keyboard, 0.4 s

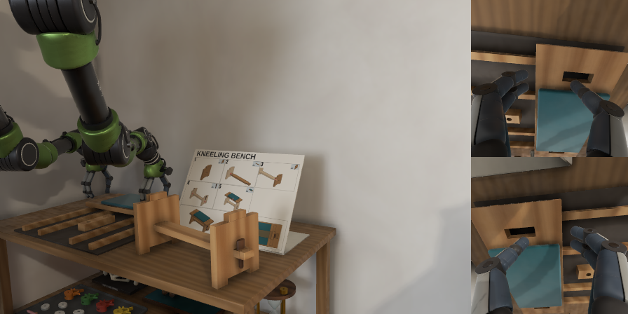R -292 343 1392, 0 100 0, -54 0 -84, 65, tips 0 -42 146, 12 41 147, -12 41 147. L -560 345 1568, 0 100 0, 54 0 84, 65, tips 0 42 145, 12 -41 147, -12 -41 147. Base. Camera 1169, 0 14 99, 100 2 0

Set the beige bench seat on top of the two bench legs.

R> f1
